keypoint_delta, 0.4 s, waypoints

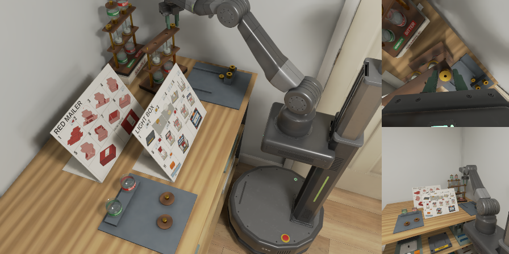R -93 889 1424, 1 100 1, 87 -1 50, 35. Base. Camera 1165, 0 76 65, 100 0 0

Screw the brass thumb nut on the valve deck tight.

R500500500516500508483500490
